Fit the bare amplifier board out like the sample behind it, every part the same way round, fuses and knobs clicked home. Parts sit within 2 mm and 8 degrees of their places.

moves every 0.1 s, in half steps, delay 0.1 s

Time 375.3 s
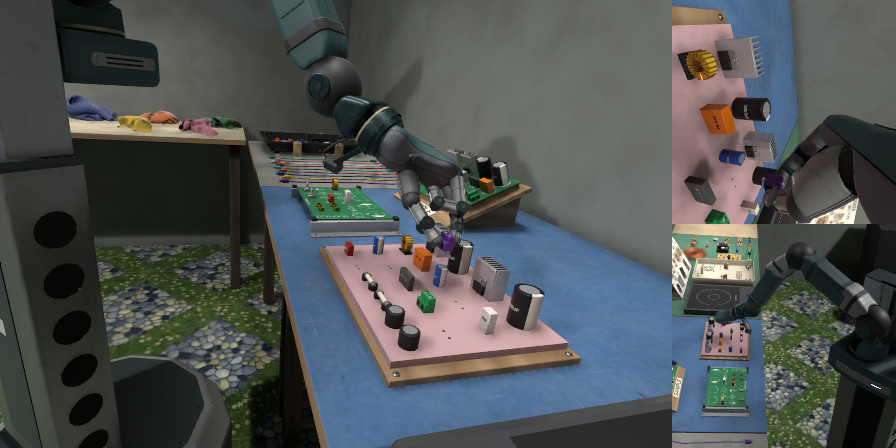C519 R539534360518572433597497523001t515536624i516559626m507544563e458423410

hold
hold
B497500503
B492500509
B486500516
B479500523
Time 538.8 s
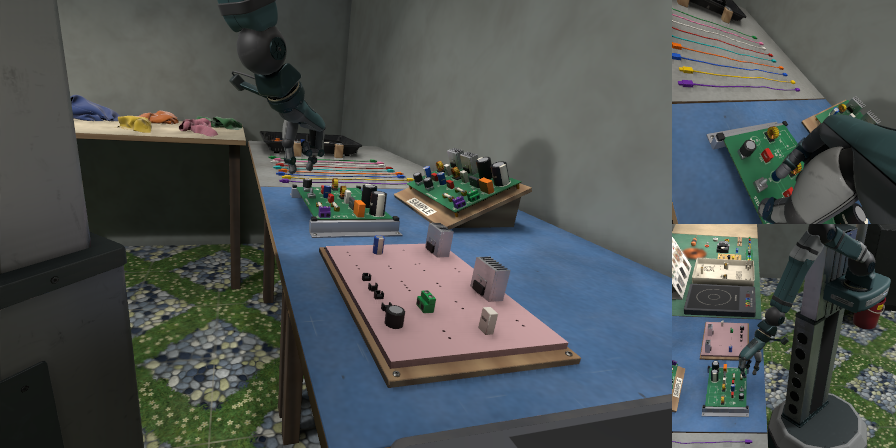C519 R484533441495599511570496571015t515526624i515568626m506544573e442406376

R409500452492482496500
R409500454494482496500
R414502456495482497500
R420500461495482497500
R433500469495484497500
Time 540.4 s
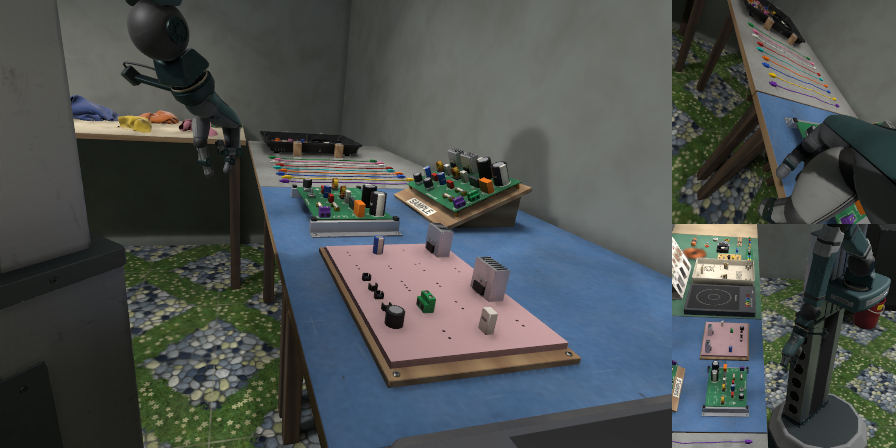C519 R454533423499600503552498585015t515526624i515568626m506544574e431396374

B500500464
R502500499 B500500456
B500500448
B500500440
B499500434
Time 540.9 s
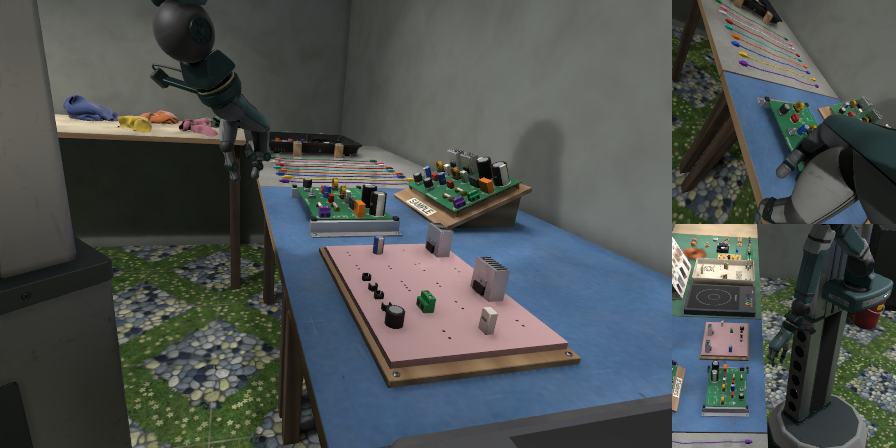C519 R469533416499600503564498577015t515526624i515568626m506544574e439396371

B499500429
B500500424
B500500420
R500500500 B500500418
B500500417
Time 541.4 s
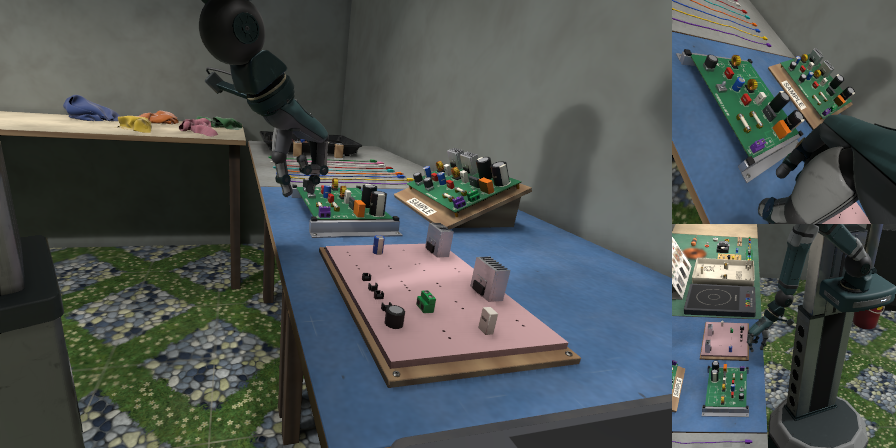C519 R497533396500600503583498555015t515526624i515568626m506544574e457396359

B500500416
B499500416
B499500417
B499500420
B500500424
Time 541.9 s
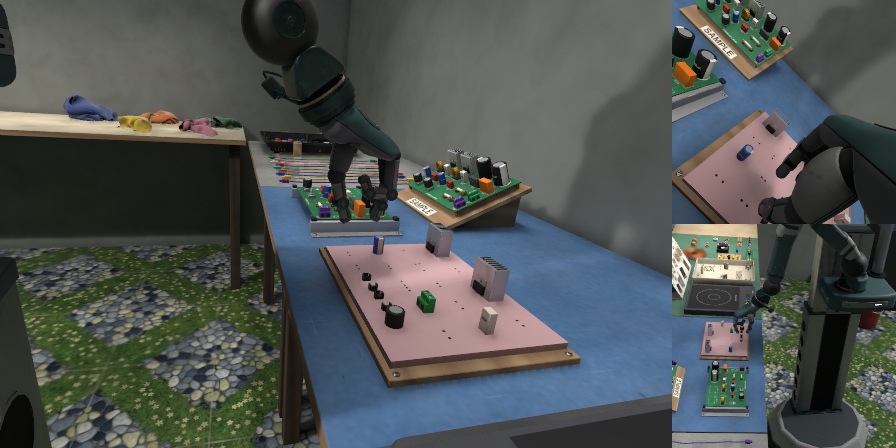C519 R516533369501600503595498530015t515526624i515568626m506544574e467396347

B500500428
B500500434
B500500440
B500500448
B499500455
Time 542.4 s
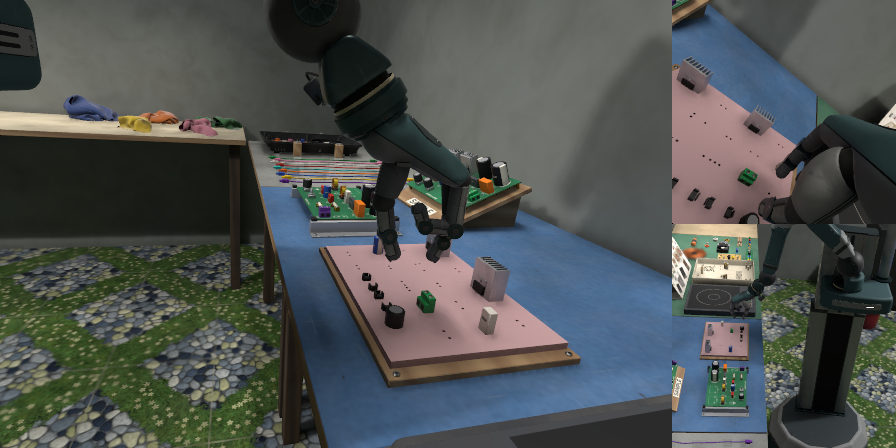C519 R528533339501600503600499503015t515526624i515568626m506544574e474396331

B499500463
R500500500 B500500472
B500500482
R499500503 B500500492
B497500504
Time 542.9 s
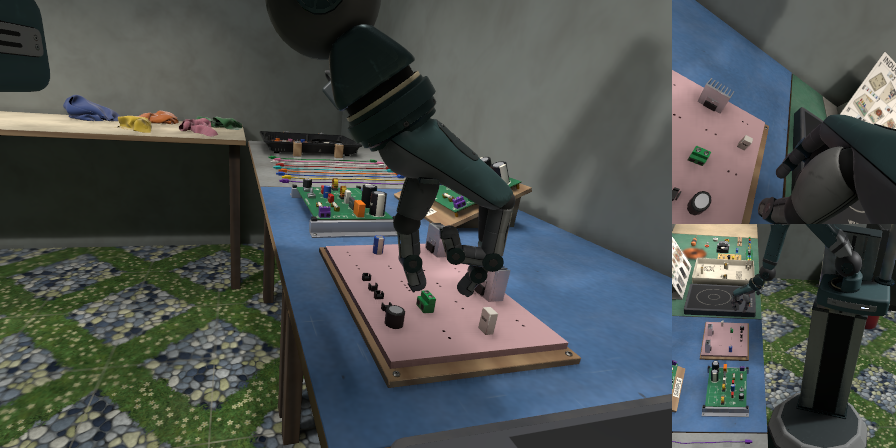C519 R530533327502600502600498493015t515526624i515568626m506544574e476396325

B490500521
R501500502 B481499540
B474498555
B470498562
R500500500 B470498560
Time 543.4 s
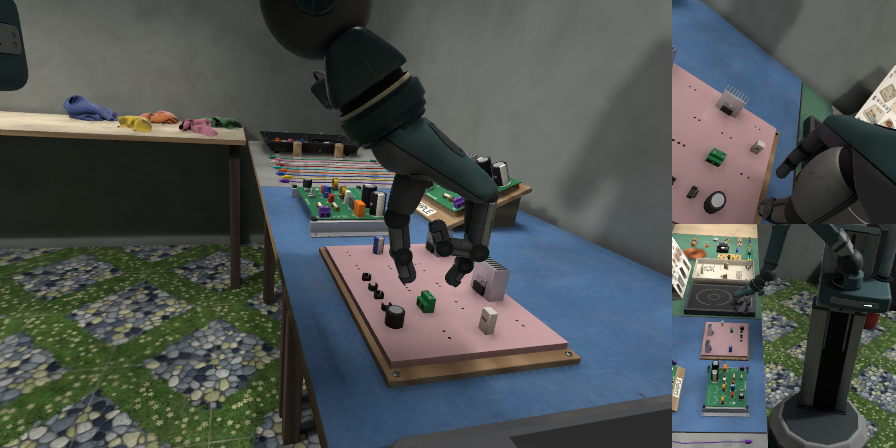C519 R527533334501600503600498505015t515526624i515568626m506544574e473396324

B472498555
B478499544
B487499526
hold
R501500502
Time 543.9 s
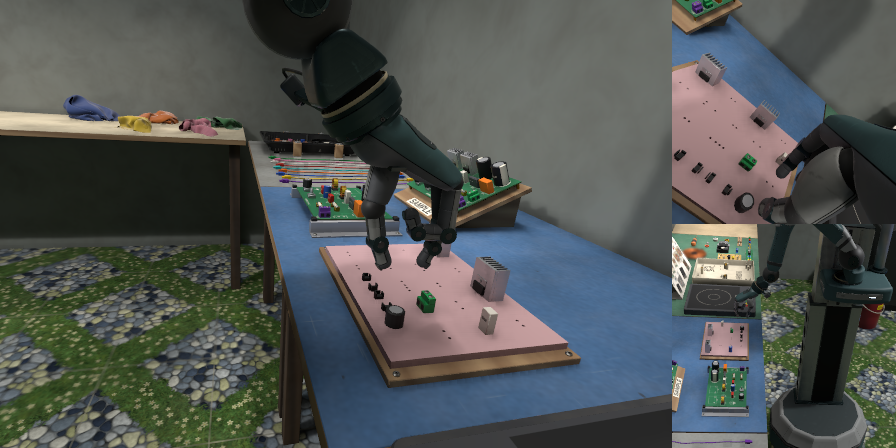C519 R523533339501600503598498520015t515526624i515568626m506544574e472396323

hold
hold
hold
hold
R500508500 B500500500
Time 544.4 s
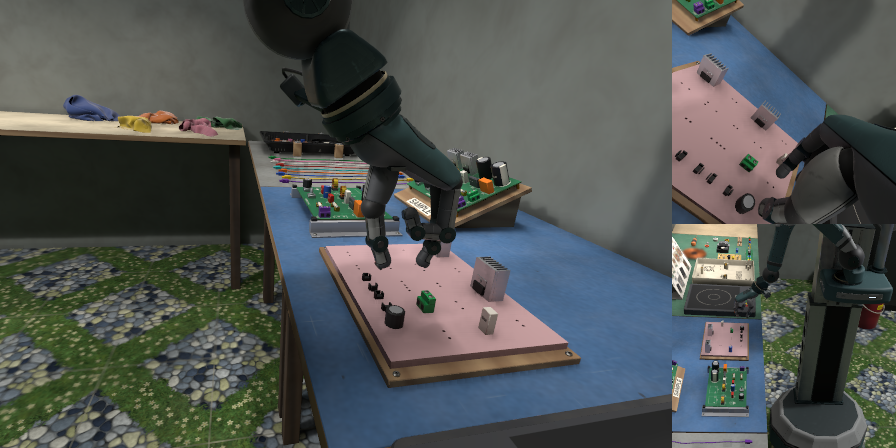C519 R523533340501600503598498521015t515526624i515568626m506544574e472396323

R500518500
R498534501
R499548503
R501554502499498498500
R500554500
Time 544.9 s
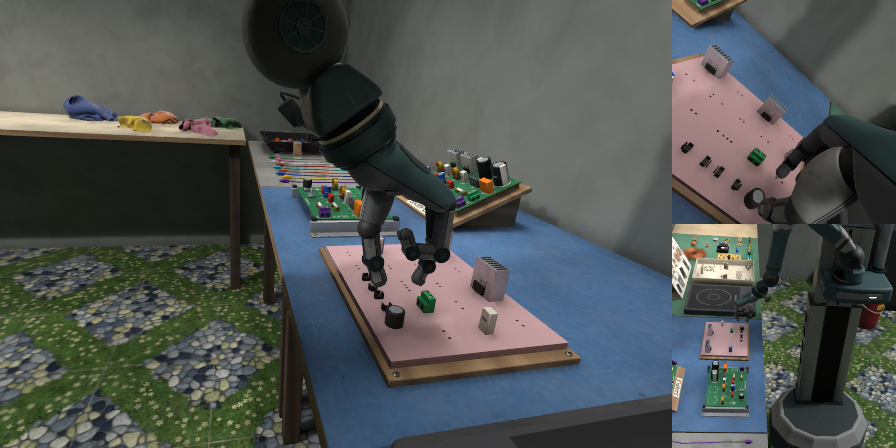C519 R523541340501600503598498521015t515526624i515568626m506544574e478404324

R498540501500500500500
R500524500
R499512498
R499504498
hold
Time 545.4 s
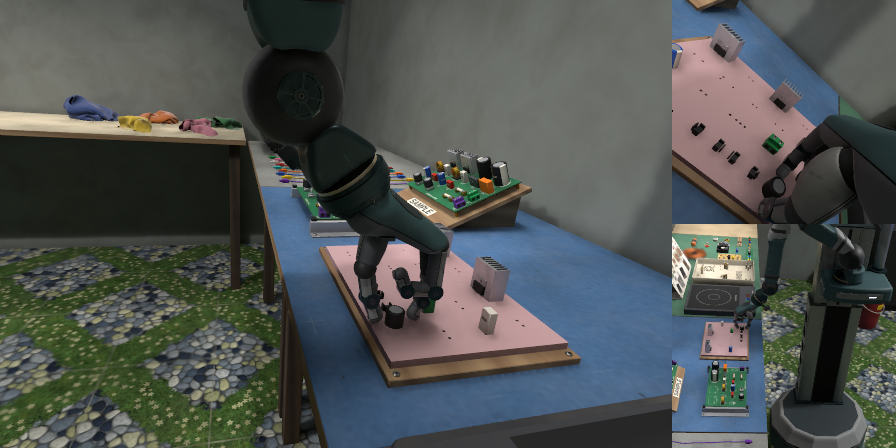C519 R523548340501600503598498521015t515526624i515568626m506544574e482409325

hold
Rt500506500i500494500
hold
Ri500493500
Rt500505500i501493500
Rt501503499i501495499
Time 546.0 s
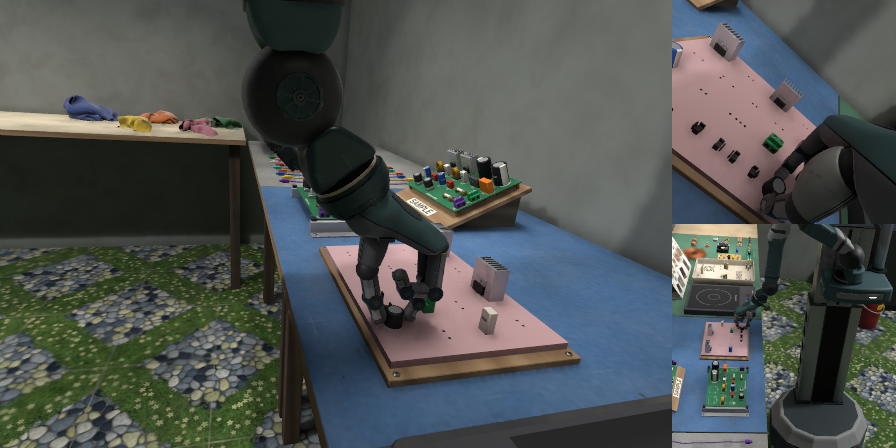C519 R523548340501600503598498521008t515530625i515563626m506544574e482409325

Rt501506498i501493497m500500497
hold
Rt501510498i501492498m500500497
R500494500t501509498m500500497
R500486500
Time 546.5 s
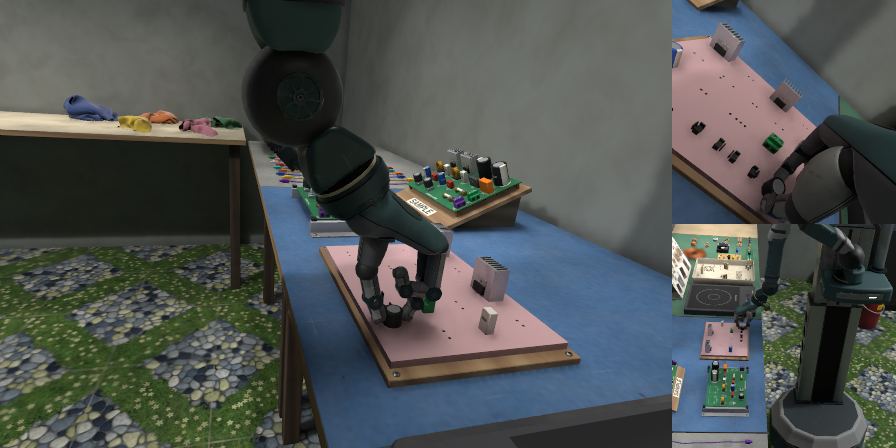C519 R523548340501600503598498521007t515530624i515561625m507544571e482409325

R500472500m500500497
R500456500
R497442511500498500500m500500497
R493436530500492500500
R484448556500486500500
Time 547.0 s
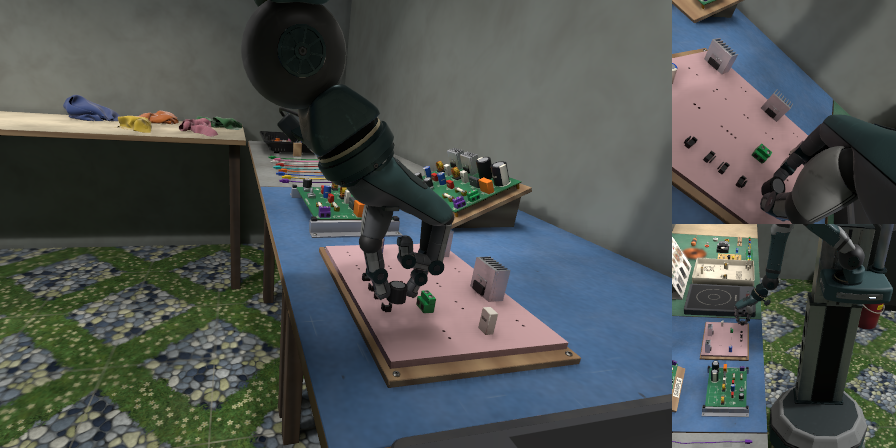C519 R523538341501600503597498522007t515531625i515561626m507544567e474399325

R478472581500480500500
R475492599500476500500
R473498605500474500500
R472500608500474500500
R470500609500474500500
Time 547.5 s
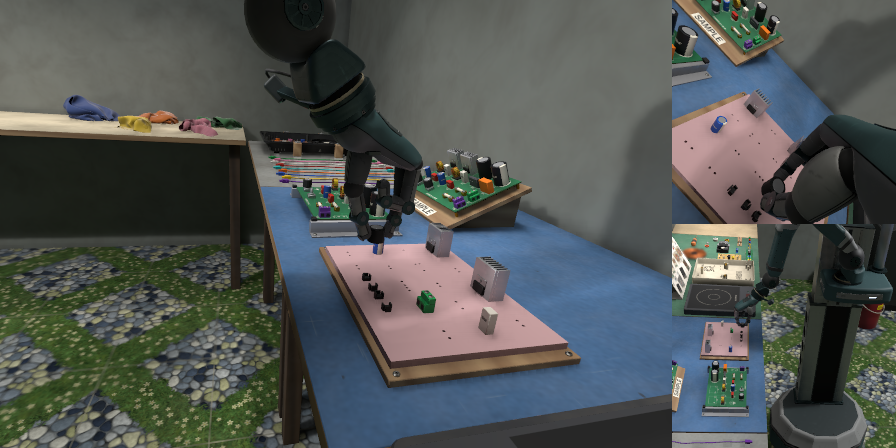C519 R517532363501600503591498541007t515531625i515561626m507544566e467397336

R470500609501476502500
R470500609501478502500
R470500607502478499500
R470500607502478499500
R470500607500478500500
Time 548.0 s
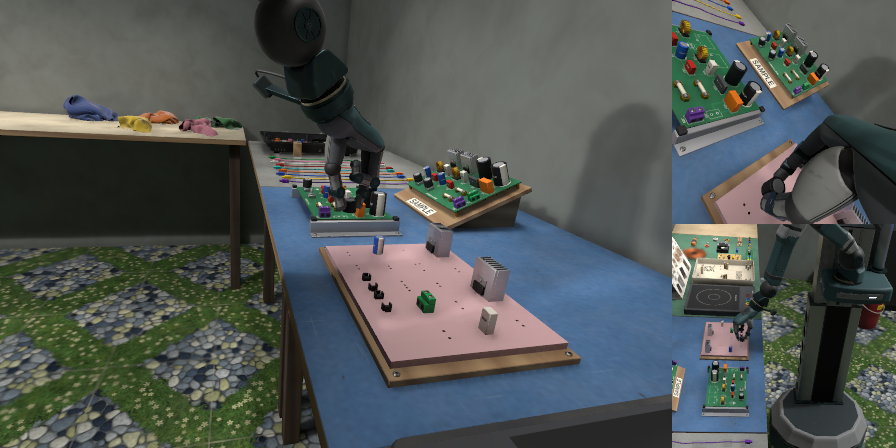C519 R510533391500600503580498560007t515531625i515561626m507544566e462400349

R471500606500480500500
R471500606502480499500
R470500607502482499500
R470498607502482499500
R470498607500484500500
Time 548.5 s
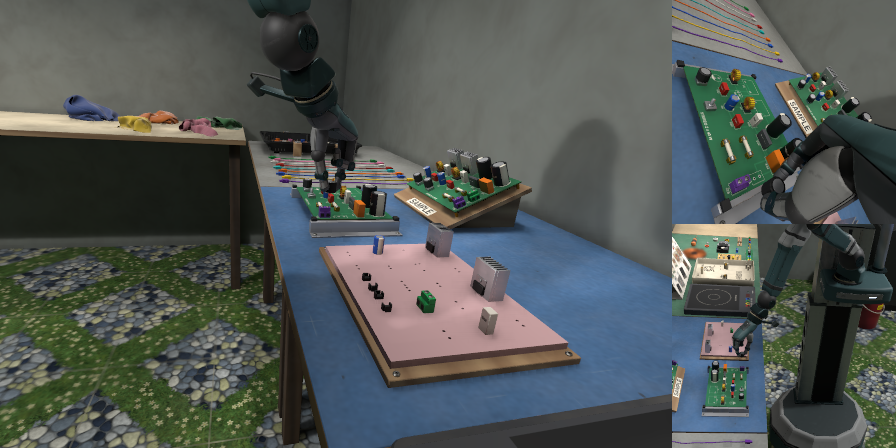C519 R503533418500600502568498574007t515531625i515561626m507544566e457405361

R470500602500484500500
R472500595502486499500
R475500586502488499500
R479500570500490500500
R484500554500492500500
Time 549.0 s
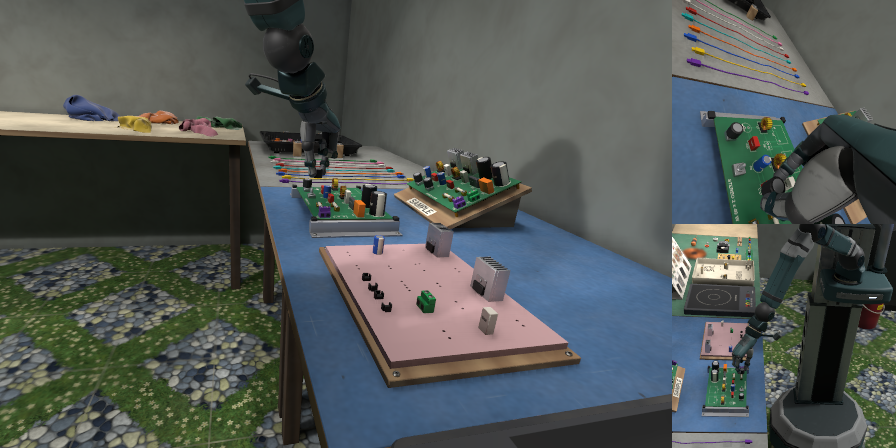C519 R496533443499600502557498582007t515531625i515561626m507544566e452413370

R489498537
R494498521502498499500
R496500508
hold
hold
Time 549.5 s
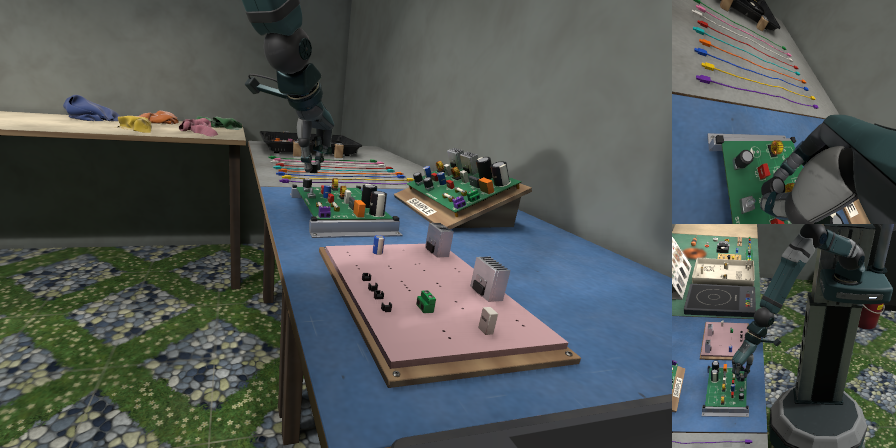C519 R494533450499600503555498584007t515531625i515561626m507544566e451415372

R498504501501502502500
R498510501499502503500
R500522500497502503500
R500528500497502505500
R500526500
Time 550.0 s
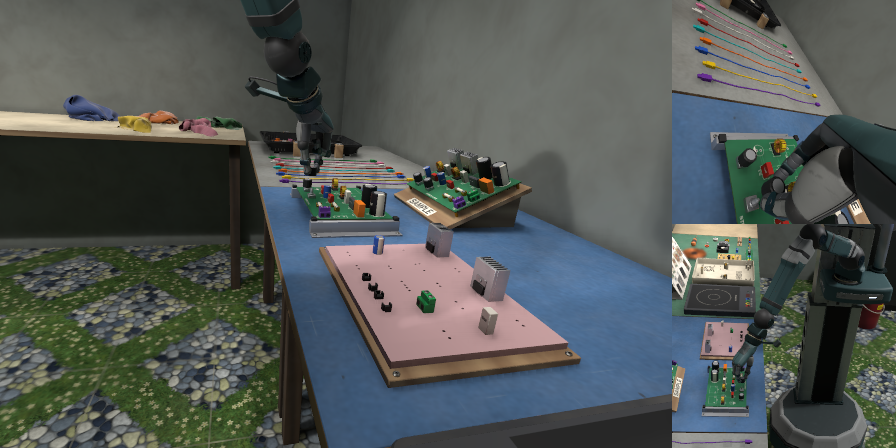C519 R494535450498600502556500583007t515531625i515561626m507544566e452417373

R500518500
R499512498500500500500
R500506500
hold
R500500500
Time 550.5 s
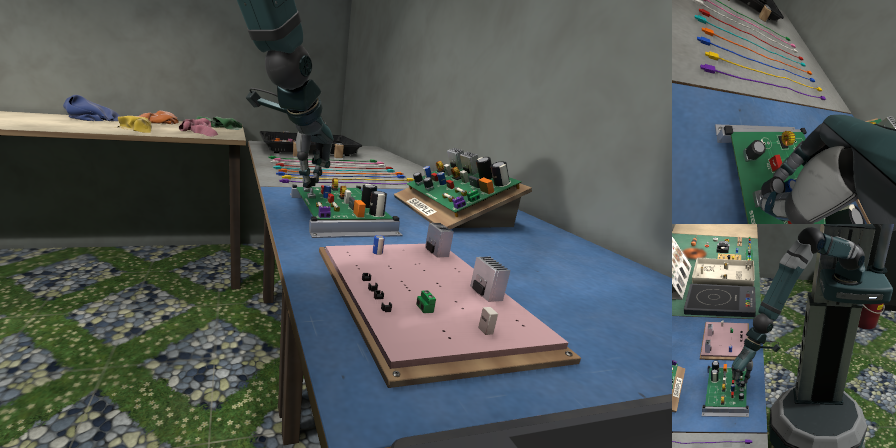C519 R494539450496600501556501583007t515531625i515561626m507544566e453420374

hold
hold
R499500498
R500500494501502502500
hold
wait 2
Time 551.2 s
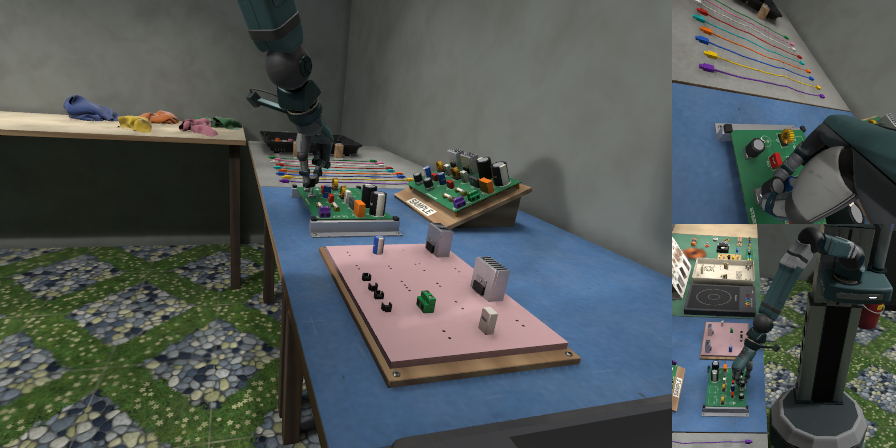C519 R494540449496600501557501582007t515531625i515561626m507544566e453420374

hold
R498502501
R498502501502500499500
R500502500
R500504500500500500500
R500504500
hold
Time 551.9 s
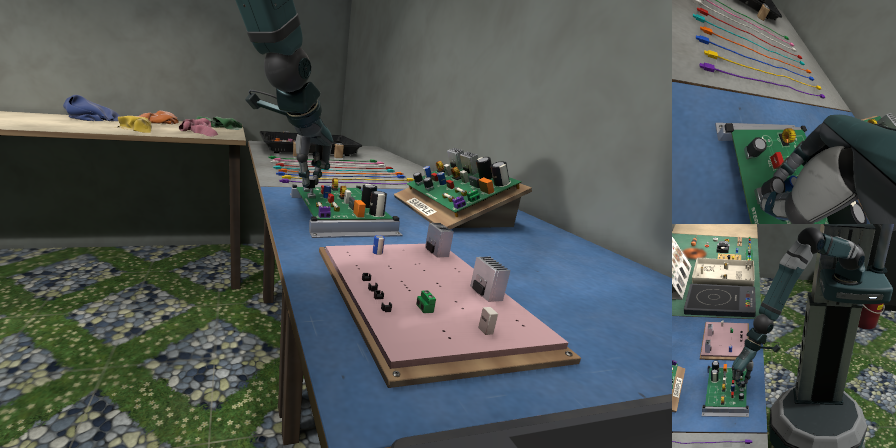C519 R494540449496600502557501582007t515531625i515561626m507544566e453420374

hold
R500502500t501510498i502490497m500500499
R500506500t501514496i503486495
R500506500t501516496i503484495m500500498
R500506500i502485495m500501498
R500508500
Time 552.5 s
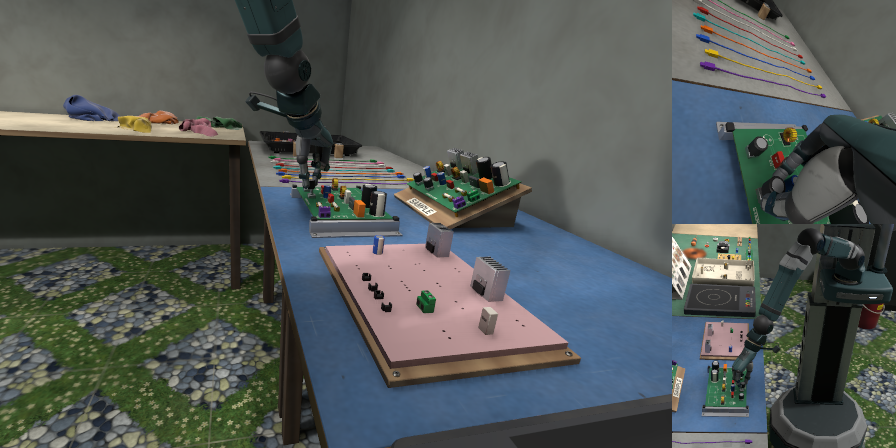C519 R494541449496600502557501582006t514531625i517560626m507544565e453421374

R499510498t502512497i501489497m500500499
Rt501504499i501496499m500499500
Rt500499500i500501500m500499501
Rt500497500i500503500
Rt500495500i500505500
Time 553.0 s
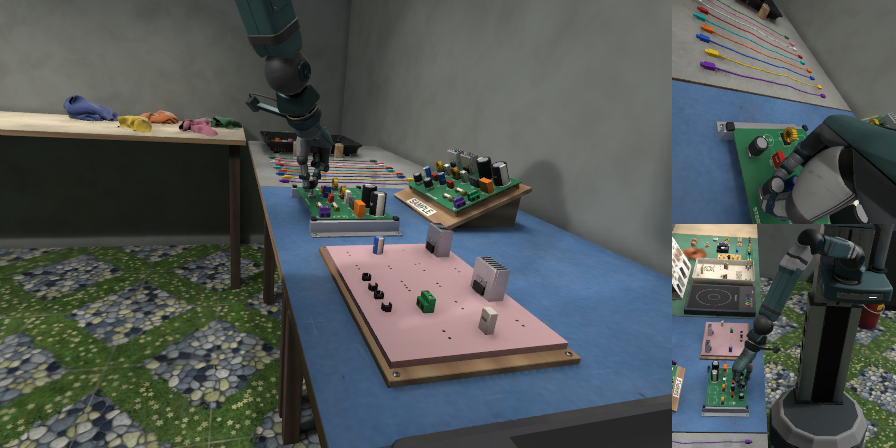C519 R494542449496600502557501582007t514530625i517561626m507544564e453421375

R500502500t501494499i500507499m500499503
Rt501497499i499505499m500497504
Rm500500506
R500498500t500501500i499500500m500500506
R500490500m499501505
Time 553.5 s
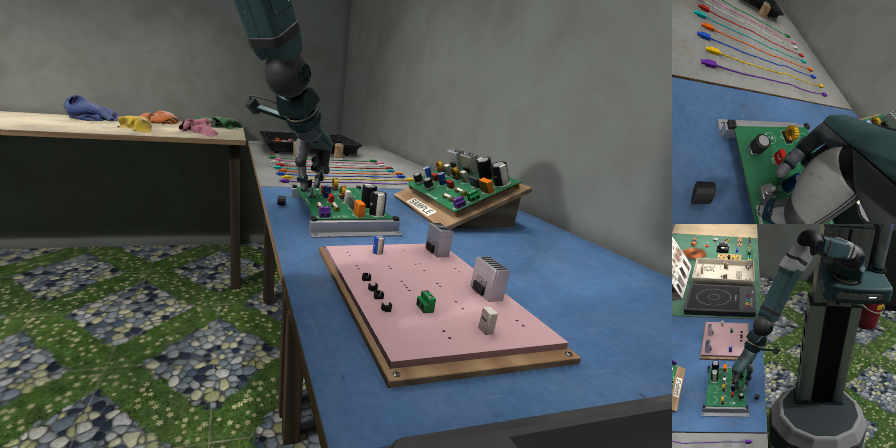C519 R494542449496600502557501582015t515525624i516568625m507542569e453422375

R500484500m499500502
R500482500499496496500m500501502
R501484502498492494500
R501490502498492494500
R501496502499494496500
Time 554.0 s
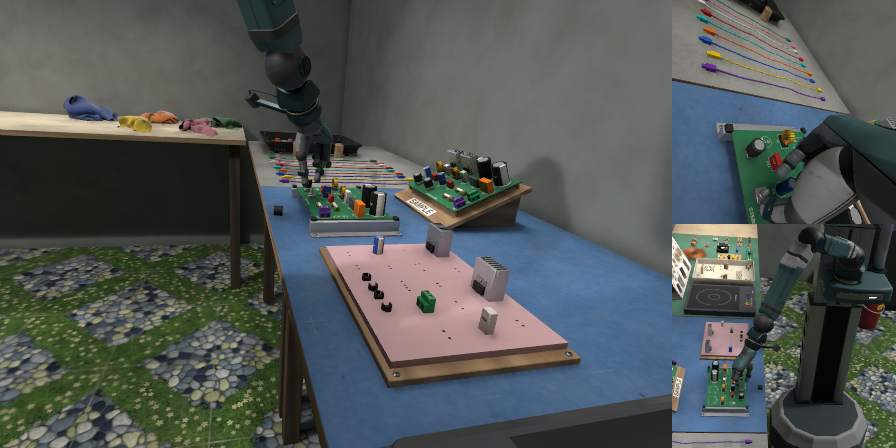C519 R494539449498600501554500584014t515526624i515568625m507544574e453419374

R500500500499496498500
hold
hold
Rt500505500i500496500
hold
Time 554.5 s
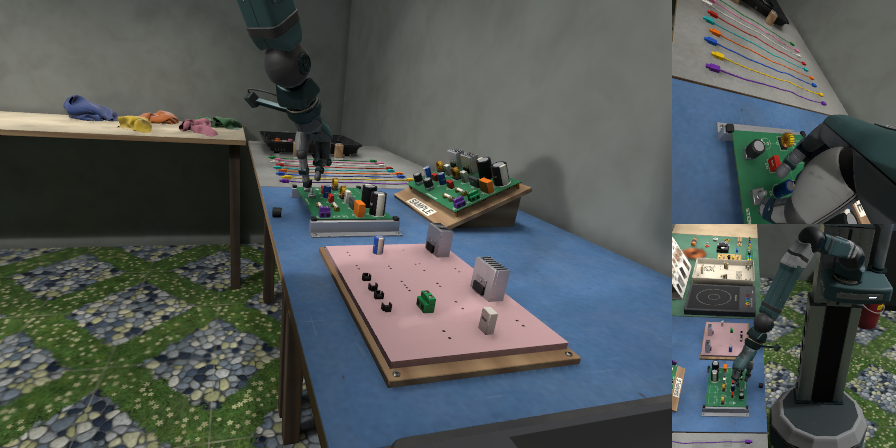C519 R494539449500600500552500585014t515526624i515568625m507544574e452419374

Ri500496500
Rt500504500i500495500
Rt500503500
Rt500504500i500495500
Rt500504500i500495500
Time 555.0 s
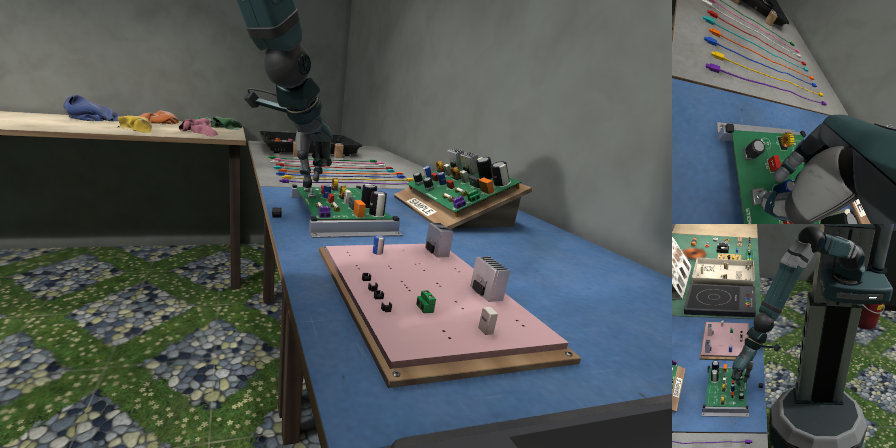C519 R494539449500600500553500585004t515533624i516561625m507544574e452419374

Rt500504500i501495500
Rt500504500i501495500
Rt500504500i501495500
Rt500504500i501495500
Rt500504500
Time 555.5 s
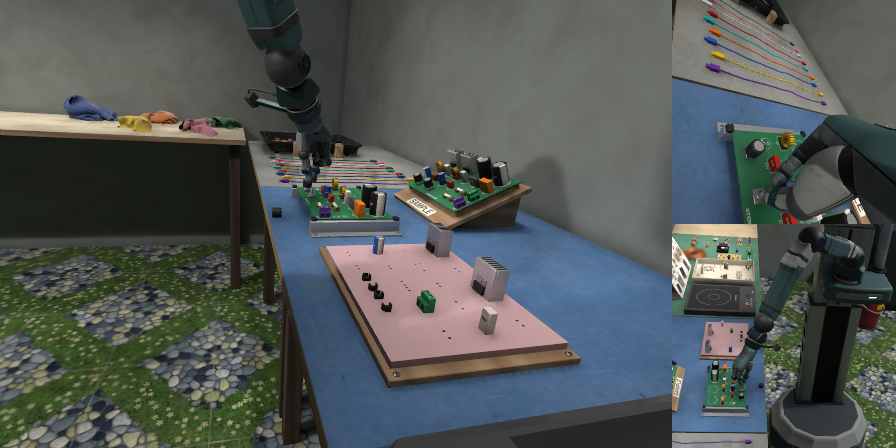C519 R494539449500600500553500585000t515538624i517554626m507544574e452419374

hold
R500506500t500505499i500494498m500500499
R500512500t500510497i501489496m500500497
R500512500t500505498i500494498
R500510500m500500497
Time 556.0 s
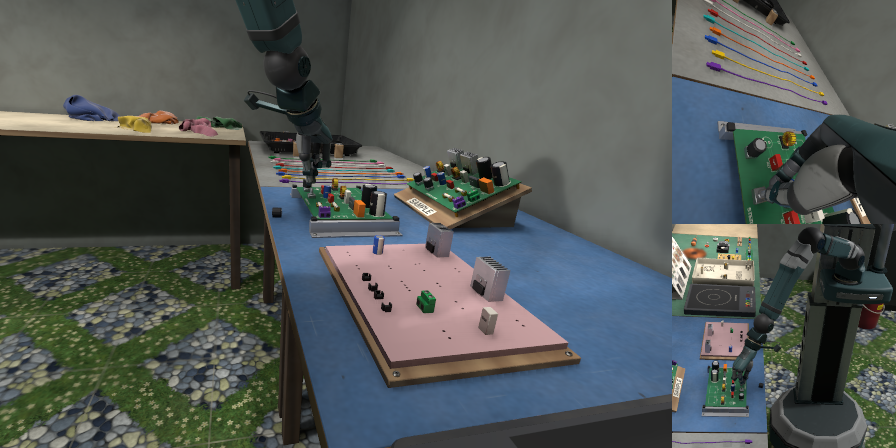C519 R494540449500600500553500585000t515541625i517551625m507544572e453420374

R500510500m500500497
R500510500t501504499i501496499m500500497
R500510500
R499510498
R499512498t501506498i501494498
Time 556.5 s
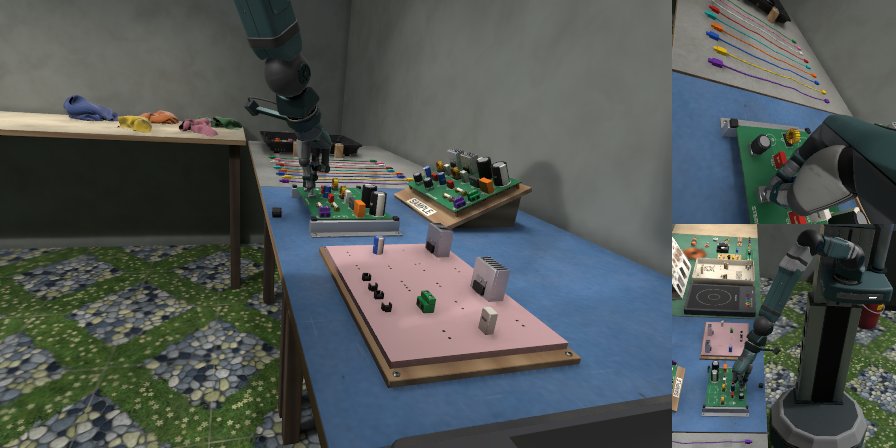C519 R494542449500600500553500585000t515540624i517551626m507544568e453422375

R499514498t501506498i501493498
R499514498t501507498
R499514498498500501500
Rt501507498
Ri500495498
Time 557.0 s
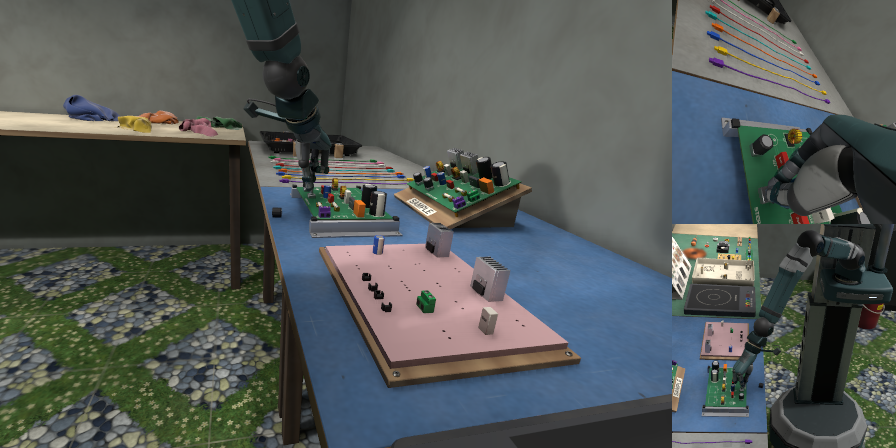C519 R494543450500600500552500585000t514540625i518548625m507544568e453423375

R501510496
R501504496
R503496495t502511497i501493497
R503480497
R501464497t502504500i500502501m500500501
R499454498m500500503
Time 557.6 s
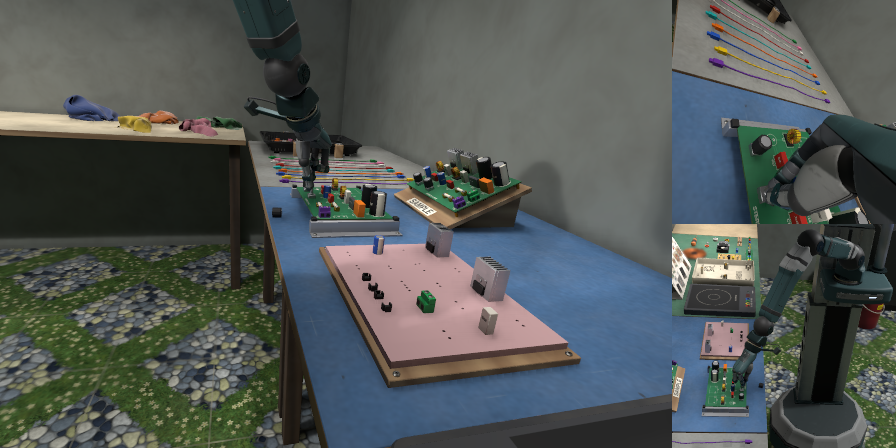C519 R494541449500600500552500585000t513539625i517547624m507544568e453421375

R500456500m500500504
R501466502t502510497i501494498
R500480500t502511496i501491497m500500499
R500490500m500500497
Rt502511496i501490496
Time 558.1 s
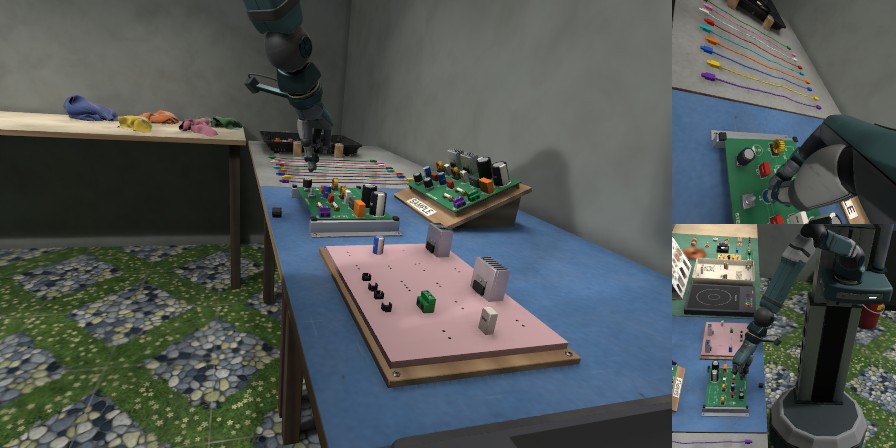C519 R494532449500600500552500585000t514542625i517551626m507544572e451414372

Rt502506498i501495498m500500497
R500500500t502504499i501497499
Rt502505498m500500499
R500498500t502505498
R500490500t502504498
